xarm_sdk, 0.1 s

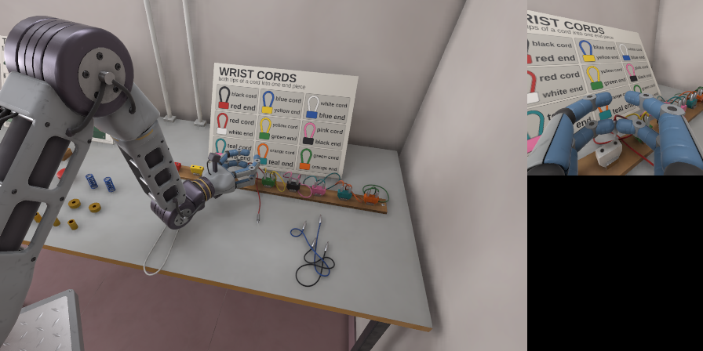R 900 315 90, 95 31 -1, 31 -95 1, 16, tips 18 -11 141, 18 21 144, -18 9 130, -18 -9 131. Camera 601 -259 622, 38 63 -67, 87 -49 3
arm.set_servo_cartesian([899.6, 314.8, 89.9, 143.9, -89.1, 54.0])
arm.set_gripper_position(110)
arm.move_thumb(18.5, -11.1, 141.1)
arm.move_index(18.4, 21.2, 144.4)
arm.move_middle(-18.4, 8.8, 130.1)
arm.move_ring(-18.4, -9.1, 130.8)

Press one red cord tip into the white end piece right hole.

arm.set_servo_cartesian([899.7, 314.6, 80.9, 139.9, -89.2, 58.0])
arm.set_gripper_position(111)
arm.move_thumb(18.4, -11.0, 141.8)
arm.move_index(18.4, 21.5, 144.5)
arm.move_middle(-18.4, -20.4, 105.3)
arm.move_ring(-18.4, 20.9, 105.3)
